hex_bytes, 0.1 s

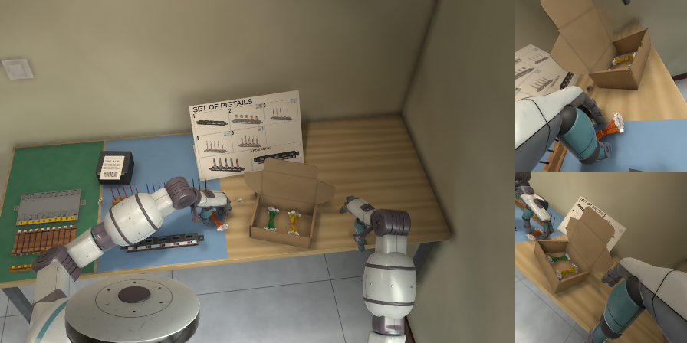R 332 1435 933, -3 100 9, -30 -9 95, 119, tips 21 -14 152, 30 128 154, 6 131 154. L -132 1583 1066, -1 100 0, -80 0 -60, 41, tips 21 -28 153, 30 -89 154, 6 -89 154. Base. Camera 2403, 1 78 63, 100 -1 0

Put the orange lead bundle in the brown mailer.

800800800800800800000800800800800800800800800800800800800800800800B768027ED80080080080080081D800800800800
